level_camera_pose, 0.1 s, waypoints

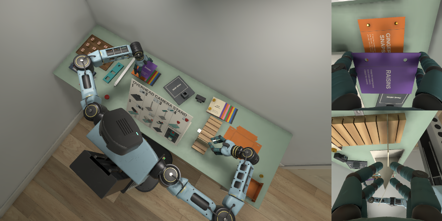R 248 1076 139, -61 70 37, -56 -5 -83, 12, tips 19 -15 131, 19 14 131, -19 14 131, -19 -14 131. L -176 1155 681, 6 100 7, 60 -9 79, 112, tips 19 65 130, 19 -70 129, -19 -69 129, -19 67 130. Base. Camera 2009, -2 95 30, 100 2 0
R562769285439570537444495417012t500500500i500500500m500500500r500500500 L456789420506600507560491579112t500500500i500500500m500500500r500500500 B500500500

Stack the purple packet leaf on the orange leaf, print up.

R562772283439570537445496417013i500501499m500500499r500499500 L447799427501600504558497581105t500493503i500508503m500508503r500496501
